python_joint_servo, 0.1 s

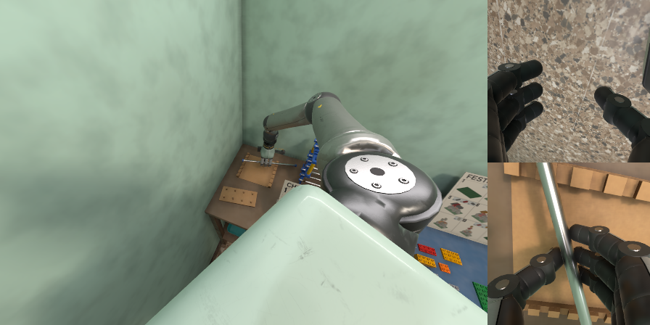R joints 73 56 -122 59 -44 13 -30, 485 -559 831, 1 1 -100, -67 74 0, 4, tips 0 -12 145, 23 9 147, 0 10 146, -23 10 147. L joints -7 12 -123 26 -12 -21 -108, -193 315 524, -32 25 -91, 50 -77 -39, 50, tips 0 34 145, 23 -33 147, 0 -33 147, -23 -33 147. Torso joints 895. Base. Head -41 52. Camera 109 -52 1615, 47 -41 -78, -66 -75 0
right.servo_j([1.271, 0.980, -2.130, 1.037, -0.762, 0.231, -0.531])
right.gripper.move(0.004)
right.move_thumb(0.000, -0.012, 0.145)
right.move_index(0.023, 0.009, 0.147)
right.move_middle(0.000, 0.010, 0.146)
right.move_ring(-0.023, 0.010, 0.147)
left.servo_j([-0.129, 0.210, -2.144, 0.449, -0.214, -0.373, -1.885])
left.gripper.move(0.050)
left.move_thumb(0.000, 0.034, 0.145)
left.move_index(0.023, -0.033, 0.147)
left.move_middle(0.000, -0.033, 0.147)
left.move_ring(-0.023, -0.033, 0.147)
torso.move(0.895)
base.move(0.000, 0.000, 0.000)
head.move(-0.722, 0.901)

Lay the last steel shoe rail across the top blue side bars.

right.servo_j([1.247, 0.940, -2.127, 0.957, -0.758, 0.272, -0.528])
right.gripper.move(0.003)
right.move_thumb(0.000, -0.011, 0.145)
right.move_middle(0.000, 0.009, 0.147)
right.move_ring(-0.023, 0.009, 0.147)
left.move_thumb(0.000, 0.035, 0.145)
head.move(-0.721, 0.900)
